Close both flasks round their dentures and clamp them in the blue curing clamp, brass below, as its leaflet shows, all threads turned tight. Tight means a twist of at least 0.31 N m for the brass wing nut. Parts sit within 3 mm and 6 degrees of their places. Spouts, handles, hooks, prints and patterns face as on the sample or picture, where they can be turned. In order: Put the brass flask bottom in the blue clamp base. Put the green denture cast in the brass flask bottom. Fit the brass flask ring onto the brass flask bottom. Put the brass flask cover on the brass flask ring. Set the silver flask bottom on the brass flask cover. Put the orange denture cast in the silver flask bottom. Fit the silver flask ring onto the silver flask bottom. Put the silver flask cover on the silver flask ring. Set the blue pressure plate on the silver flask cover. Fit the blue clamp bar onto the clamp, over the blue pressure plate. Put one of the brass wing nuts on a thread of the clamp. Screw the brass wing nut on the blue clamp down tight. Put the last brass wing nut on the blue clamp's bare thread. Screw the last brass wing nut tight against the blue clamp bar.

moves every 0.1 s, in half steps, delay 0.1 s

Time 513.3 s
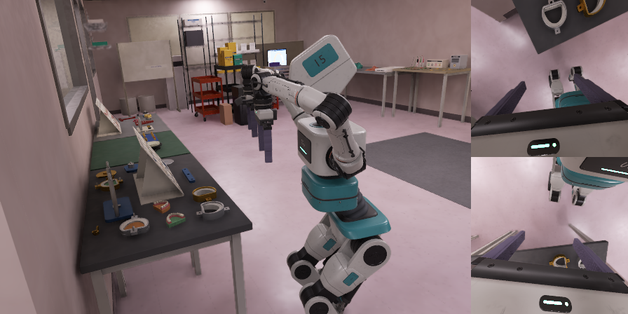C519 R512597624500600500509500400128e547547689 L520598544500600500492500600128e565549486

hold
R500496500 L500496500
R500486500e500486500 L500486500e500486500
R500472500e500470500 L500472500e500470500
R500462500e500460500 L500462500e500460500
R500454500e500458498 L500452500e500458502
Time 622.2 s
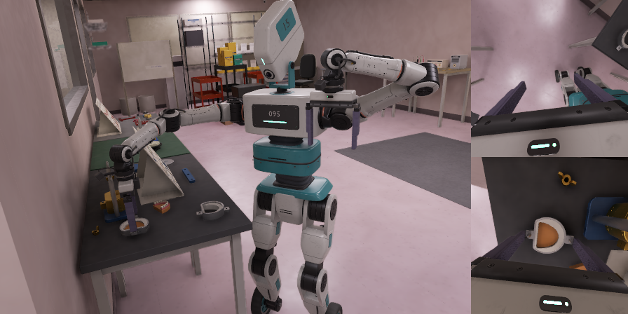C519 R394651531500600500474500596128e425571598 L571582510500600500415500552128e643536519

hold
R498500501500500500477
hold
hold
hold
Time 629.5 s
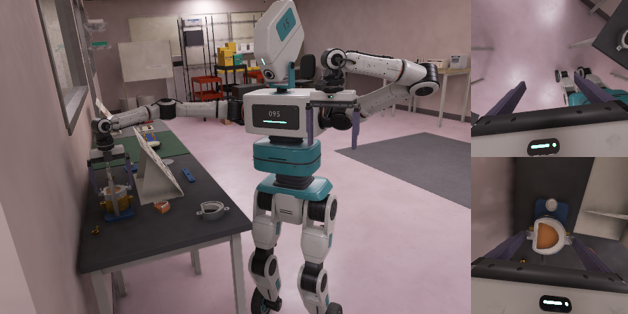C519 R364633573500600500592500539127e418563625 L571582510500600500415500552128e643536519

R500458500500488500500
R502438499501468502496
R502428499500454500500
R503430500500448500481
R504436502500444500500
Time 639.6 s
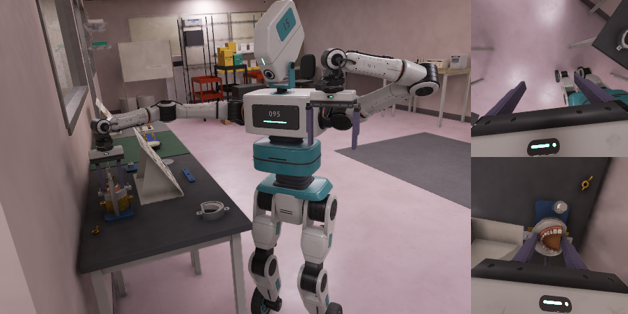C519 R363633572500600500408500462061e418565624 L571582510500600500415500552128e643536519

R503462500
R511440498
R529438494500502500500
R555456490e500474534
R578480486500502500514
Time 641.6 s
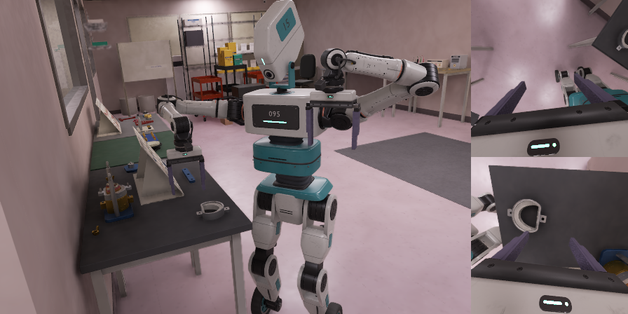C519 R447635557500600500403500475108e418560626 L571582510500600500415500552128e643536519

R582536485e513502436
R563540487499502498500e511506451
R537538494
R514528498
R503514500
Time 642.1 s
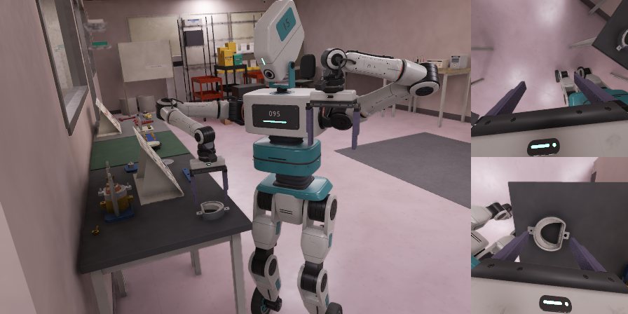C519 R466645553499600500402499479108e421561611 L571582510500600500415500552128e643536519

R500506500
hold
hold
hold
hold
R499510498
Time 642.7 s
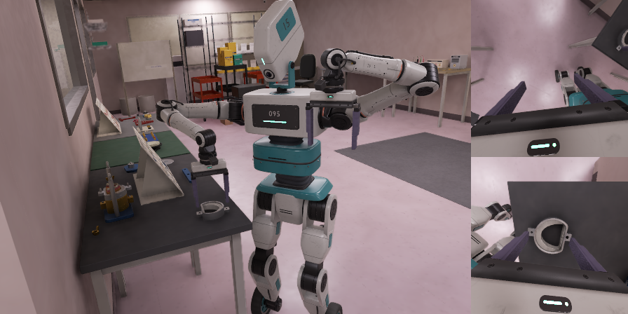C519 R466647553500600500402500479108e421563610 L571582510500600500415500552128e643536519

R497522500
R498526501
R500522500
R500512500
R500504500
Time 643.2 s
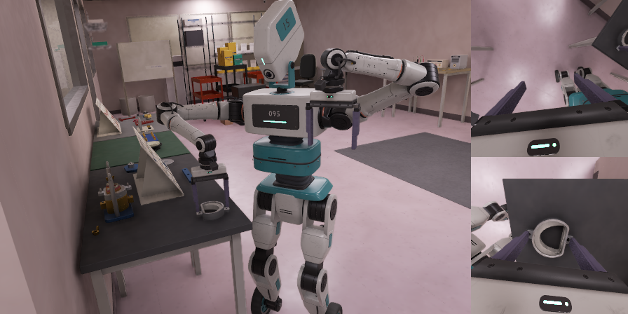C519 R466653553500600500402500479108e421565610 L571582510500600500415500552128e643536519

hold
R500500500500500500470
hold
hold
hold
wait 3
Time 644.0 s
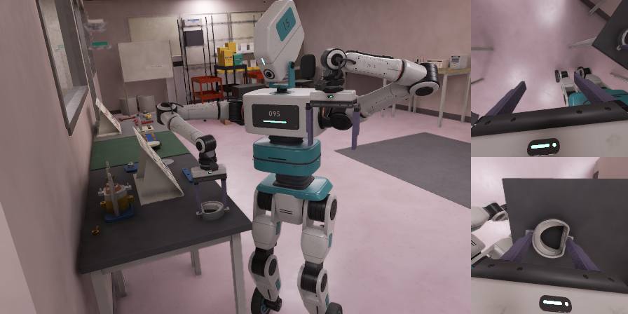C519 R466653553500600500402500479088e421565610 L571582510500600500415500552128e643536519

hold
R497492500
R489480502
R470464505
R450452509
R431446512
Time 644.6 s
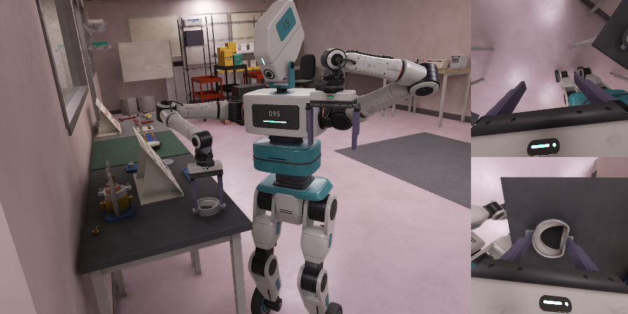C519 R461648554500600500402500479088e420564613 L571582510500600500415500552128e643536519

R419442517500498500500
R417442517e496480556
R417444517501496502500
R415444515501494502500
R415444515
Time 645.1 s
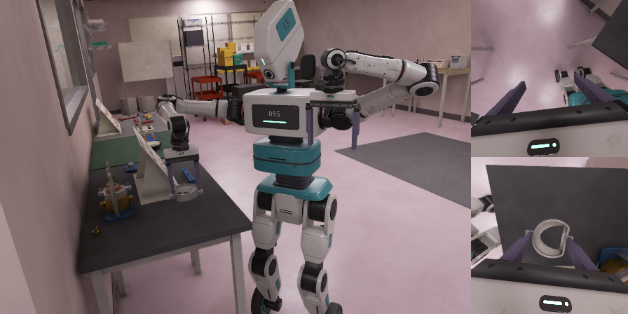C519 R439632559500600500403500476088e418559629 L571583510500600500415500552128e643536519

R417446517500496500500
R417446517501494502500
R414446517501494502500
R415446515
R415448515498496501500
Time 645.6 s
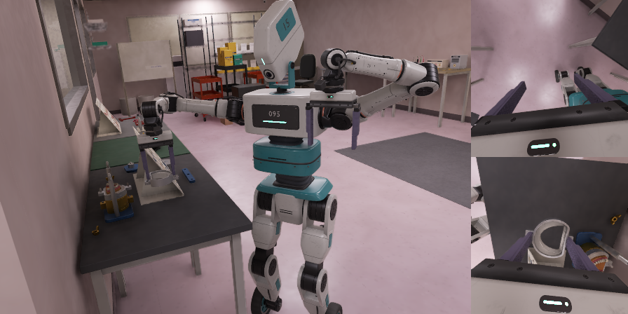C519 R415617563501600500404501471088e418558637 L571582510500600500415500552128e643536519

R414450517500494503500e503484497
R412450518500494503500e503480492
R412450515500494503500e503482482
R411452516501494502500e505484475
R409456518501496502500e505480464
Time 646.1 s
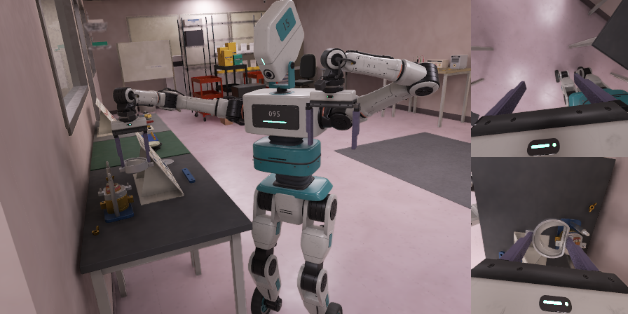C519 R391603568501600500406501466088e419554636 L571582510500600500415500552128e643536519

R408464516500496503500e506480455
R408476513500496503500e510486444
R424506513501496502500e508498448
R444540509e504512468
R466570506501498504500e492526494
